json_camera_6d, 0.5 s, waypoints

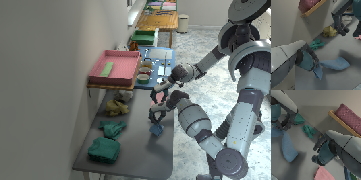R 167 77 1619, -4 82 57, -100 -2 -4, 21, tips 21 37 153, 30 79 155, 5 79 154. L 139 196 1467, -4 83 55, 95 20 -24, 0, tips 22 -52 153, 30 -71 154, 5 -65 154. Base. Camera 1892, -1 -83 -56
{"right": {"position": [0.167, 0.077, 1.619], "rotation": [0.025, 0.568, -0.823, -0.999, -0.017, -0.042], "gripper": 0.021, "thumb": [0.021, 0.037, 0.153], "index": [0.030, 0.079, 0.155], "middle": [0.005, 0.079, 0.154]}, "left": {"position": [0.139, 0.196, 1.467], "rotation": [0.307, -0.518, 0.799, 0.951, 0.200, -0.236], "gripper": 0.000, "thumb": [0.022, -0.052, 0.153], "index": [0.030, -0.071, 0.154], "middle": [0.005, -0.065, 0.154]}, "base": [0.000, 0.000, 0.000]}

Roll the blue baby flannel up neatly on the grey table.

{"right": {"position": [0.158, 0.114, 1.621], "rotation": [0.024, 0.574, -0.819, -0.996, -0.054, -0.068], "gripper": 0.020, "thumb": [0.021, 0.038, 0.153], "index": [0.030, 0.078, 0.154], "middle": [0.005, 0.079, 0.154]}, "left": {"position": [0.126, 0.257, 1.468], "rotation": [0.292, -0.518, 0.804, 0.952, 0.233, -0.197], "gripper": 0.000, "thumb": [0.023, -0.059, 0.151], "index": [0.029, -0.067, 0.153], "middle": [0.006, -0.063, 0.153]}, "base": [0.000, 0.000, 0.000]}
